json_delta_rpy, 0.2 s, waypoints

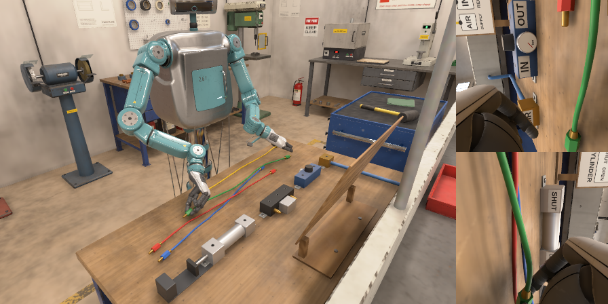R 436 -423 28, 2 -75 -66, 100 0 3, 4, tips 14 33 124, 16 59 126, 7 45 62. L 455 190 57, 12 76 -64, -99 14 -3, 18, tips 15 -24 124, 15 -70 126, 6 -43 74. Base. Camera 1094 -918 653, -62 66 -44, 74 68 -2

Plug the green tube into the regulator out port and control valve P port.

{"right": {"position": {"x": 0.0, "y": 0.1, "z": 0.1}, "grip": 0.00, "thumb": {"thumb_x": 1.5, "thumb_y": 11.2, "thumb_z": -3.1}, "index": {"index_x": 2.1, "index_y": -10.8, "index_z": -2.9}, "middle": {"middle_x": 0.0, "middle_y": 0.1, "middle_z": 0.8}}, "left": {"position": {"x": 0.1, "y": 0.0, "z": -2.6}, "rotation": {"roll": -0.1, "pitch": -0.2, "yaw": -0.2}, "grip": 0.18, "thumb": {"thumb_x": 0.1, "thumb_y": -0.9, "thumb_z": 0.0}, "index": {"index_x": -0.1, "index_y": 2.1, "index_z": 0.0}, "middle": {"middle_x": 0.4, "middle_y": -0.4, "middle_z": -0.3}}, "base": {"forward": -0.2, "left": -0.1, "turn_left": 0.0}}
